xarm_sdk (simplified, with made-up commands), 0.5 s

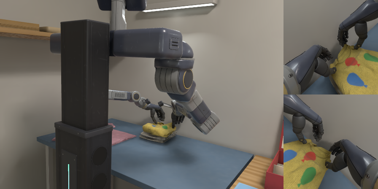R 652 108 85, 22 24 -94, 88 36 30, 35, tips 15 22 124, 21 72 125, 4 72 125, -13 73 121, -28 74 109. L 647 213 86, 24 -24 -94, -90 30 -31, 35, tips 15 -22 125, 21 -72 125, 4 -72 125, -12 -73 122, -28 -75 109. Base. Camera -599 -613 484, 78 61 -16, 62 -78 4
right.set_servo_cartesian([652.3, 108.4, 84.9, 162.3, -7.6, 114.6])
right.set_gripper_position(313)
right.move_thumb(14.7, 21.7, 124.0)
right.move_index(21.3, 72.0, 125.3)
right.move_middle(3.8, 72.2, 125.4)
right.move_ring(-12.7, 72.6, 121.3)
right.move_little(-27.8, 74.3, 109.1)
left.set_servo_cartesian([646.8, 213.1, 86.1, -161.9, -8.0, -111.3])
left.set_gripper_position(312)
left.move_thumb(14.7, -21.6, 124.6)
left.move_index(21.2, -71.8, 125.4)
left.move_middle(4.1, -72.0, 125.5)
left.move_ring(-12.2, -72.7, 121.8)
left.move_little(-27.7, -74.7, 109.4)
base.move(0.0, 0.0, 0.0)

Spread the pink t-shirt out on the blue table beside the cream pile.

right.set_servo_cartesian([648.9, 104.7, 123.3, 162.7, -7.2, 115.1])
right.set_gripper_position(315)
right.move_thumb(14.8, 21.5, 124.0)
right.move_index(21.2, 72.1, 125.3)
right.move_middle(3.9, 72.3, 125.4)
right.move_ring(-12.6, 72.7, 121.3)
right.move_little(-27.7, 74.5, 109.1)
left.set_servo_cartesian([646.5, 215.7, 120.2, -162.5, -7.7, -111.2])
left.set_gripper_position(313)
left.move_thumb(14.7, -21.5, 124.6)
left.move_index(21.1, -71.8, 125.3)
left.move_middle(4.2, -72.6, 125.5)
left.move_ring(-12.2, -72.8, 121.7)
left.move_little(-27.6, -74.9, 109.4)
